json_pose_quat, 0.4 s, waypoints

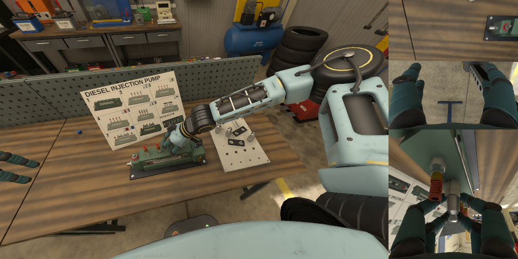R 428 30 144, 24 58 -78, -93 38 0, 21, tips 18 -19 131, 19 18 130, -19 4 130, -19 -5 130. L 316 398 306, 0 0 -100, 0 -100 0, 112, tips 19 66 131, 19 -66 131, -19 -66 131, -19 66 131. Base. Head -13 52. Camera 126 -15 597, 60 -14 -78, -22 -98 0
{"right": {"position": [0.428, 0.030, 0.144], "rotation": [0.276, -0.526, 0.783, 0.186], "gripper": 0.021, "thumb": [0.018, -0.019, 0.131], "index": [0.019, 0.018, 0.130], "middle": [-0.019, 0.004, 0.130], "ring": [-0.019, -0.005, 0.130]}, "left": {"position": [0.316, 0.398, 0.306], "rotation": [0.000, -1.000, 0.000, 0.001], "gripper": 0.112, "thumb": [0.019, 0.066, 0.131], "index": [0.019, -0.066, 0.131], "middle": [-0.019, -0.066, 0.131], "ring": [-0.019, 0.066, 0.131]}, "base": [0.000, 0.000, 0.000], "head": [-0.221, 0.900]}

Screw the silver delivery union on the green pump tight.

{"right": {"position": [0.428, 0.030, 0.146], "rotation": [0.263, -0.570, 0.752, 0.202], "gripper": 0.025, "thumb": [0.018, -0.022, 0.131], "index": [0.019, 0.022, 0.130], "middle": [-0.019, 0.008, 0.131], "ring": [-0.019, -0.009, 0.131]}}
